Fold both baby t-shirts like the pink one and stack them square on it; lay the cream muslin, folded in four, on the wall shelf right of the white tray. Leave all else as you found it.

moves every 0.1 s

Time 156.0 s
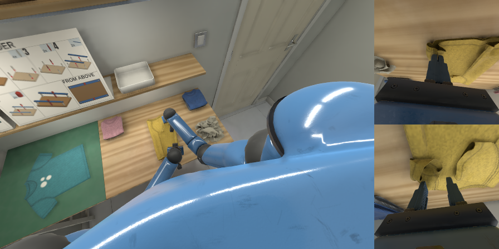C560 R464707377484591537409500460042e523646293 L481706322495587549400500491002e444652224

R500511500
R500508500
hold
hold
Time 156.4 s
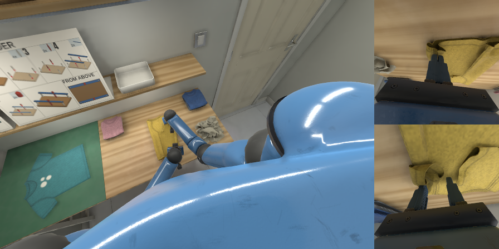C560 R464711377483591538409500460042e523646293 L481706322495587549400500491002e444652224

hold
hold
R500500500500500500493
hold
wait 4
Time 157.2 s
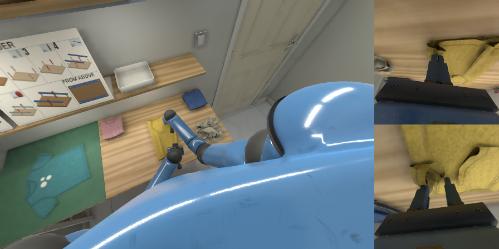C560 R464711377483591538409500460035e523646293 L481706322495587549400500491002e444652224

R500500500500500500494
R501500500
R502499501500500500490
R503500501500500500490
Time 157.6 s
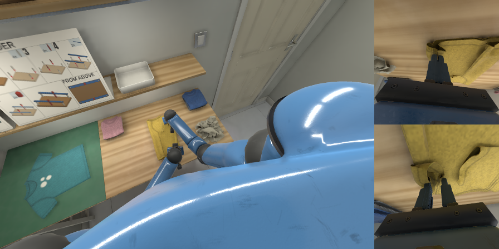C560 R464710378483591538409500460019e523646293 L481706322495587549400500491002e444652224

R502500501500500500496
R502500501
R502499501500500500494
R503500501
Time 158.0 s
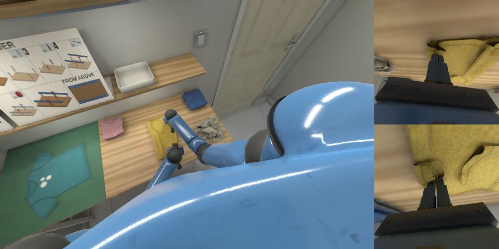C560 R465711378483591537409500460010e523646293 L481706322495587549400500491002e444652224

R503500501500500500497
hold
R502500501
R503500501
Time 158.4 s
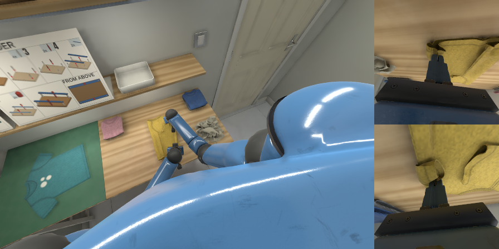C560 R466711379483591537409500460003e524646293 L481706322495587549400500491002e444652224

hold
hold
hold
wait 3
R499494500
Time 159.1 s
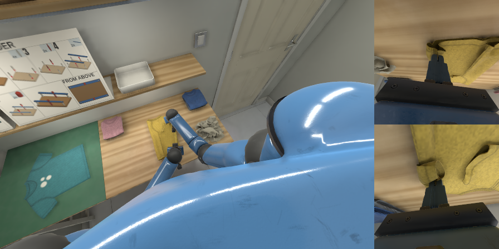C560 R467711379483591537409500460003e524647293 L481706322495587549400500491002e444652224

R498489501499500501500
R495485501499500502500 L499499499
R492482501499500502500
R489482499498500503500
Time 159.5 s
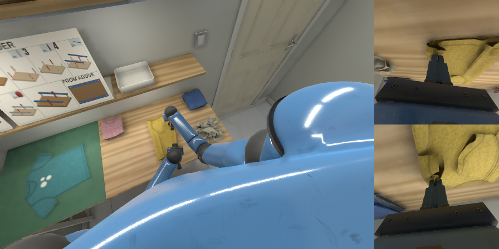C560 R464703379481591536409497460003e523646294 L480706322495587549400500491002e444652223

R487483498498500503500 L499499500
R485486497498500503500 L498499499
R483488496499500504500 L498500499
R482493494499500504500 L498500499
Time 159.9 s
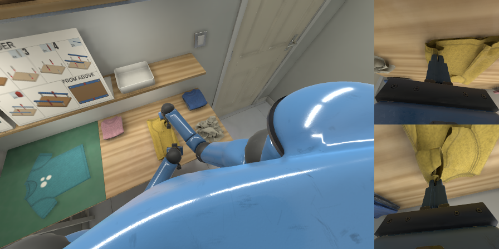C560 R457698377476591534409491460003e521645295 L480706322496587549400500491002e444652223

R481497493498500504500 L497500498
R481502493498499503500 L497501498501500500500
R481505493499499503500 L497502498
R481507492499500504500 L497502498501500500500
